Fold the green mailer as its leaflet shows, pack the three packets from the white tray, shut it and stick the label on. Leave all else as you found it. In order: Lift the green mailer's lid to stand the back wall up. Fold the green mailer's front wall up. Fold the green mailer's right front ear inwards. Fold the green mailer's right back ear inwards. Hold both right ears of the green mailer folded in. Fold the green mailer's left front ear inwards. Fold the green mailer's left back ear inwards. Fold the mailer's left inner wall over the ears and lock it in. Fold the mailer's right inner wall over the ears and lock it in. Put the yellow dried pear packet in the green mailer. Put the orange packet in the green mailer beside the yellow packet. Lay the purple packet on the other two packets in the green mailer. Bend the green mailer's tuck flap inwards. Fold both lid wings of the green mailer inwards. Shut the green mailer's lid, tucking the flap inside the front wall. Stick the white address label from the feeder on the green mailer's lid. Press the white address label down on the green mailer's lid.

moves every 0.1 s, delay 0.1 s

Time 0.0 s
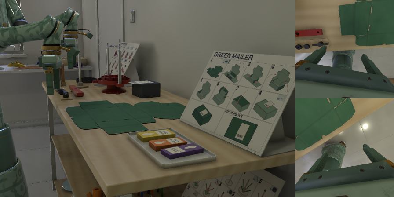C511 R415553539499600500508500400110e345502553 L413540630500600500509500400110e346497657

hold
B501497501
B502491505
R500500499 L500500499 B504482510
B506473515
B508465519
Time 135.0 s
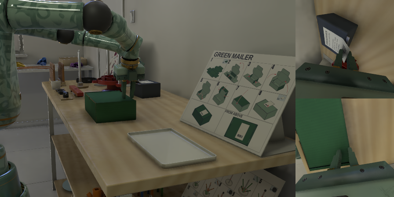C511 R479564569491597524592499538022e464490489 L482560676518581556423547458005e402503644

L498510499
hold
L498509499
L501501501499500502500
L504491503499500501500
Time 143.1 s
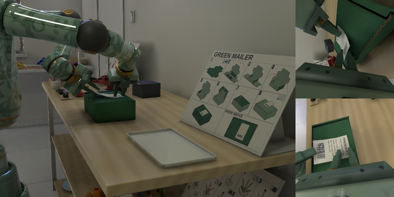C511 R469563580477577560593499537022e462503479 L449558576554553565446581478012e419489600

L495496502484509514500e492517556
L505497509475516508500e480536582
L510496515472519503500
L513495515473519501500
L523496515481513500500
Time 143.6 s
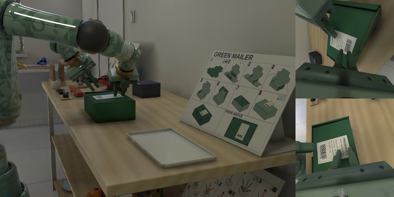C511 R469563580477577560593499536022e462503479 L448555578551582525424557469012e410500631

L534499516490507499500
R499506500 L542503516496503499500
L543505516
L537507514499501500500
L527510511
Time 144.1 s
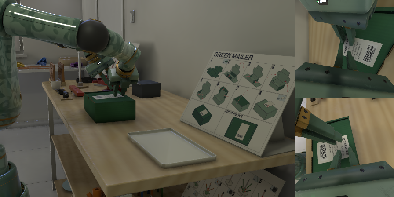C511 R469563580477577560593499536022e462503480 L465556586553585509421553469012e400507644

L518513507
L511514504
L505510502
hold
hold
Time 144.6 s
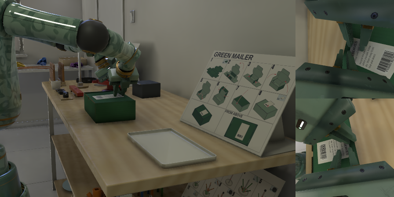C511 R469563580477577560593499536022e462503480 L474561590553585508420552469012e401510642

hold
L500502500
L498502499
L489503496
L477503492
L470504489
L469504488
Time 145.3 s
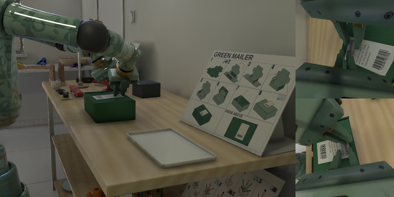C511 R469563580477577560593499537022e462503480 L470561588553584508421553469011e400511643

L470503489
L470503489
L470504489
L472503490
L481503493
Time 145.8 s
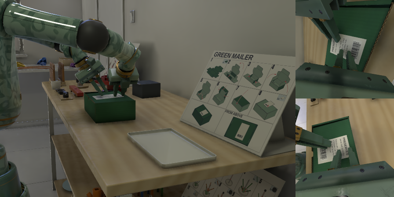C511 R469563580477577560593499537022e462503480 L455562582554584508421553469011e398513645

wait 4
L499502499
L499503499
hold
hold
L499503499
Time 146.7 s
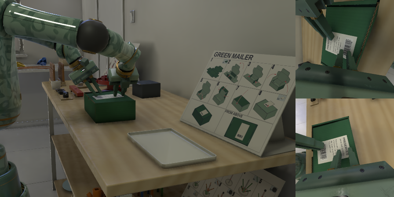C511 R469563580477577560593499537022e462503480 L450562581553584508421553469011e398513644

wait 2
R499499499 L499497500
R500491498 L499491501
R500484498 L499486502
R500482498 L499485502
R499489498 L499491501
hold
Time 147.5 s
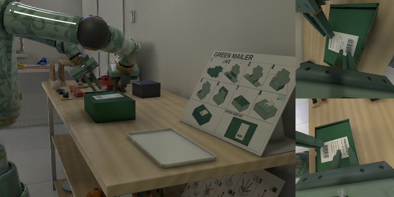C511 R470557579477578559593500537022e463500478 L450557581553585508421552469012e398510646

R500500500 L500500500
hold
R500497498500500500538 L499497502500500500540
R504486487 L495487512500500500540
R509474476e499483478 L491475524500500500530
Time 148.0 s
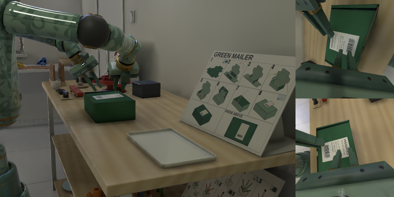C511 R470556578477577559593500537031e463500478 L450556582553585508421552469030e398509646

R511470469 L488471530
R511473466 L487473534
R512478464 L487477536
R513483464 L487482536
R508489477 L491490523
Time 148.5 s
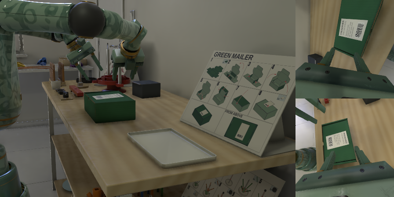C511 R476543562477578559593500536060e461492464 L444543598553585507421552469060e387500660

R503496491
L500500501
hold
hold
hold
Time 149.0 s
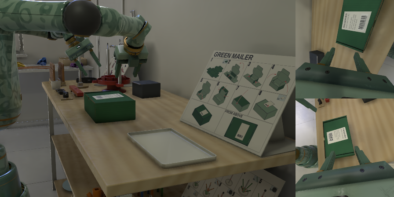C511 R479540556477578559593500537060e459492459 L441541603553585508420552469060e381498664

hold
hold
hold
hold
hold
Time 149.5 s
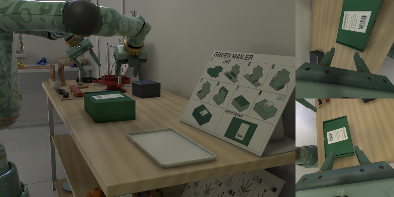C511 R479540557477578559593500537060e459492459 L441541603553585508421552469060e381498664

hold
hold
hold
hold
hold
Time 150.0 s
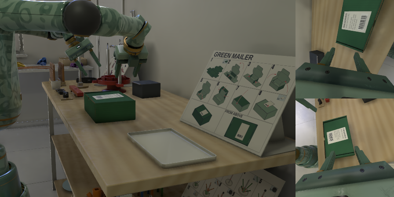C511 R478540557477578559593500537060e459492459 L441541603553585508421552469060e381498664

done
